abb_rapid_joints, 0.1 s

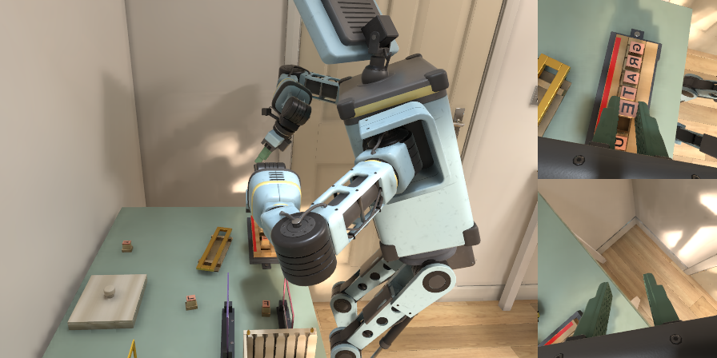R joints 120 27 -97 134 -116 100 121, 411 -105 168, 51 -13 -85, -26 -97 0, 38. L joints 86 62 -80 138 -108 60 -1, 353 142 85, 13 -49 -86, -97 -25 0, 19. Torso joints 437. Base. Camera 199 1078 651, 14 -90 -42, -98 -17 4
T_ROB_R: MoveAbsJ [119.5,27.3,-97.1,134.1,-116.1,99.7,120.5], vmax, fine, tool0;
T_ROB_R: g_MoveTo 38.0;
T_ROB_L: MoveAbsJ [86.4,62.1,-79.8,138.1,-108.0,59.9,-0.6], vmax, fine, tool0;
T_ROB_L: g_MoveTo 19.0;
Set_torso [436.7];
Set_base [0.0,0.0,0.0];

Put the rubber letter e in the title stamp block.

T_ROB_R: MoveAbsJ [119.5,27.2,-97.2,134.1,-116.1,99.7,120.6], vmax, fine, tool0;
T_ROB_L: MoveAbsJ [85.4,62.3,-80.3,137.9,-109.1,59.2,-0.9], vmax, fine, tool0;
T_ROB_L: g_MoveTo 8.9;
Set_base [-0.1,0.1,0.0];
